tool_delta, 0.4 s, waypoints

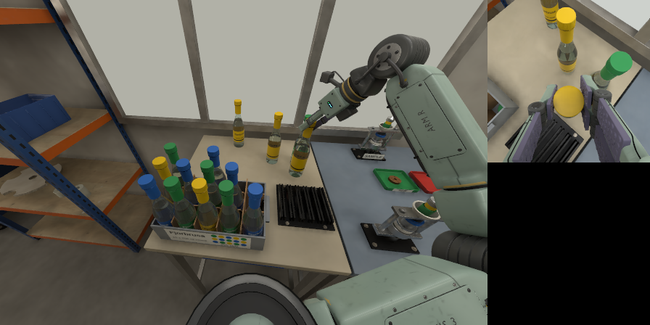R 209 262 471, -32 82 47, 83 0 56, 29. Base. Head 6 42. Camera 512, 0 67 74, 100 0 0

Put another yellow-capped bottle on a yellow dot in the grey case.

R530394414525500463471 B500500500 E500500
